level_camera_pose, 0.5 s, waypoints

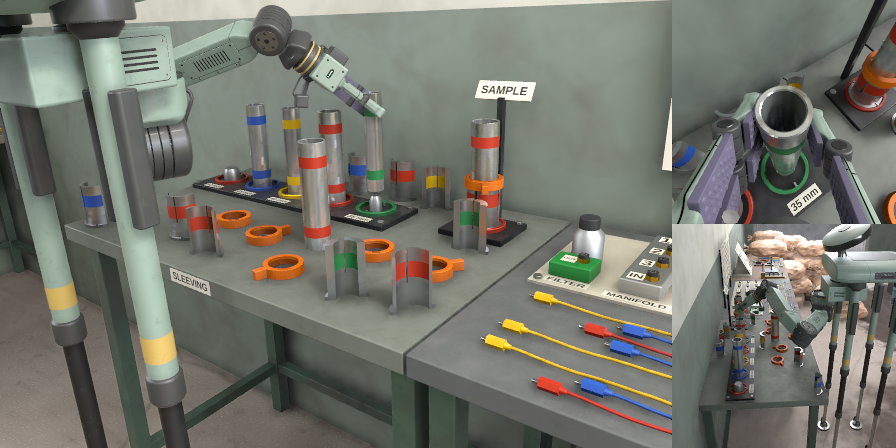R 61 197 1211, 74 64 21, 26 1 -96, 33. Base. Camera 412, -2 34 94, 100 5 0
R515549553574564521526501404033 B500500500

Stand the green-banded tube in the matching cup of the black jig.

R514551553576562521526501404019
